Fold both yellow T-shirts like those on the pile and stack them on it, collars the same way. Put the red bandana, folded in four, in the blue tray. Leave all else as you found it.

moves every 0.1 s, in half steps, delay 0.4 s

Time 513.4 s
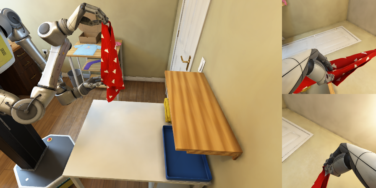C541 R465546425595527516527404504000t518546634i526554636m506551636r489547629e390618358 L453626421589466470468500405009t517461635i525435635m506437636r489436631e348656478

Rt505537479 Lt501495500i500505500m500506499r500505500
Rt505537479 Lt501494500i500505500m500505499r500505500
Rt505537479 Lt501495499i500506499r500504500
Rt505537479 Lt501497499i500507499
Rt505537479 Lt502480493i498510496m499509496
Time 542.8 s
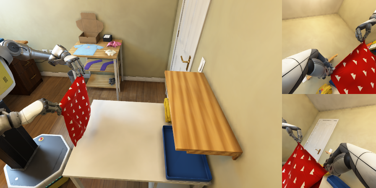C541 R407635376544573552564434538000t518547633i526554636m506552636r489547629e313635274 L411636452553574459442567546000t519445633i528437638m508446637r489448631e336662551

R518528501498502502500t505536479 L516530497502500502500t504467480
R522528501496502502500t505536479 L520530497502500502500t504467480
R526528499t505536479 L524530497502500502500t504467480
R532530499498500502500t505536479 L528530497502502502500t504467480
R534530500t505536479 L534530498502502502500t504467480
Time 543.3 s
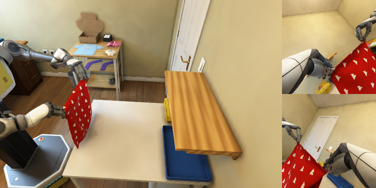C541 R410641376543575551567436537000t518547633i526554636m506552636r489547629e315639276 L414641452552576461440565546000t519445633i528437638m508446637r489448631e335666549

R536528498498500502500t505536479 L536530500502502502500t504467480
R538530498498500502500t505536479 L538532500502500502500t504467480
R540530498498500502500t505536479 L538530500502500502500t504467480
R540532498498500502500t505536479 L538532498t504467480
R542534498496500502500t505536479 L538534498502502502500t504467480
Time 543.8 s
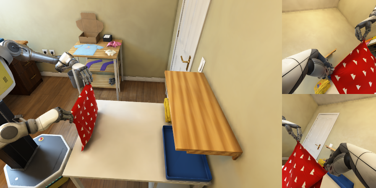C541 R417649376542576549569438538000t518547633i526554636m506552636r489547629e319643279 L421649451550577462438563547000t519445633i528437638m508446637r489448631e336668546

R542534498t505536479 L540536500t504467480
R542534498498500502500t505536479 L542534500502500502500t504467480
R544534498498500502500t505536479 L542534500t504467480
R544536498498500502500t505536479 L542534498502500502500t504467480
R544536498498500502500t505536479 L542536498t504467480
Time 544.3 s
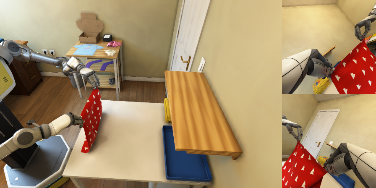C541 R429659375540578548570440539000t518547633i526555636m506552636r489547629e326644282 L432659450548579463437561548000t519445633i528437638m508446638r489448631e340669543

R544534498498500502500t505536479 L544534498t504467480
R546534498496500502500t505536479 L544536500502502502500t504467480
R546534498t505536479 L544534500t504467480
R546532498498500502500t505536480 L544532500t504467480
R544532498t505536480 L542534500500500500500t504467480
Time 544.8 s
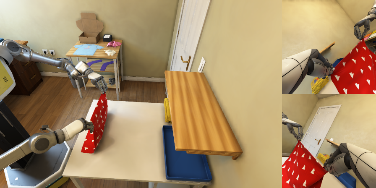C541 R439668375538579547571442540000t518547633i526555636m506552636r489547629e334645287 L443668450547581465435559548000t519445633i528437638m508446638r489448631e344670538

R544532496498500500500t505536480 L544532500502500500500t504467480
R544532498t505536480 L544530500t504467480
R544530498498500500500t505536479 L542530498t504467480
R544530498498500502500t505536479 L542530500500500500500t504467480
R542530498t505536479 L542528500t504467480
